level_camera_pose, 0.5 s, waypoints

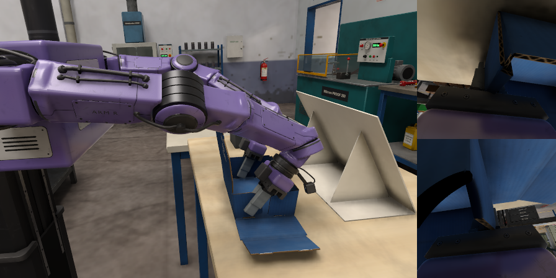R 92 381 588, -61 79 -8, 13 0 -99, 6. L 98 391 816, -42 91 -3, 6 0 -100, 14. Base. Camera 413, -1 31 95, 100 4 0
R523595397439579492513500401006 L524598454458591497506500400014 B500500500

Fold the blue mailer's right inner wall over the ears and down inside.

R524592397441581493509498400072 L524601454453588497506500400013
